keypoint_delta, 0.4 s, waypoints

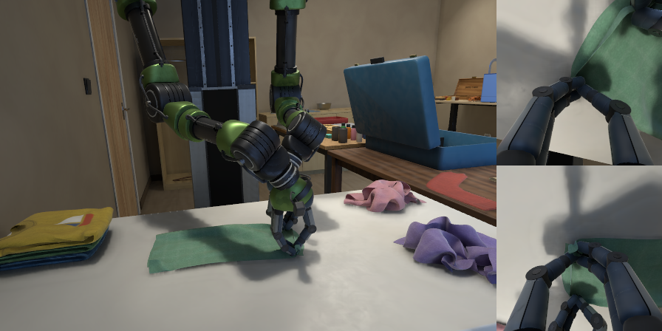R 80 332 615, 0 100 0, -99 0 -15, 0, tips 0 -8 145, 12 4 146, -12 2 146. L 77 331 732, 0 100 0, -86 0 -51, 0, tips 0 5 144, 12 0 145, -12 -3 146. Base. Camera 1149, -1 24 97, 100 4 0

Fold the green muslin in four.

R493486499504500501504500501t500522487i500482491m500484491 L494487500501500500501499500t500479487i500514492m500519490 B500500500
